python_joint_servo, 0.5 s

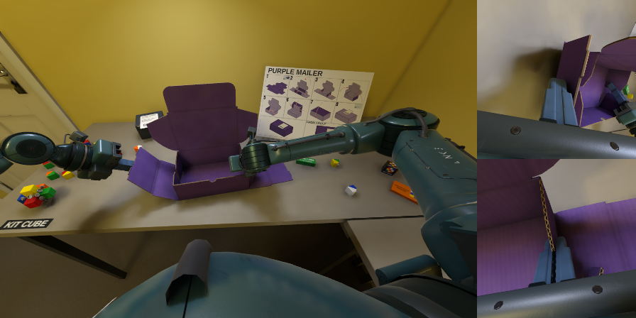R joints 84 38 -102 118 37 -77 92, 500 -122 33, 65 -2 -76, -2 -100 1, 2. L joints 92 66 -100 107 107 -43 38, 500 206 94, 34 -58 -74, -1 -79 62, 0. Torso joints 292. Base. Head -13 43. Camera 108 -17 445, 71 -16 -69, -22 -98 0
right.servo_j([1.469, 0.665, -1.789, 2.057, 0.644, -1.336, 1.600])
right.gripper.move(0.002)
left.servo_j([1.614, 1.158, -1.751, 1.868, 1.875, -0.748, 0.662])
left.gripper.move(0.000)
torso.move(0.292)
base.move(0.000, 0.000, 0.000)
head.move(-0.220, 0.759)

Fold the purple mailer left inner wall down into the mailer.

right.servo_j([1.446, 0.659, -1.811, 2.049, 0.587, -1.329, 1.623])
right.gripper.move(0.000)
left.servo_j([1.657, 1.146, -1.781, 1.940, 1.690, -0.701, 0.854])
torso.move(0.291)
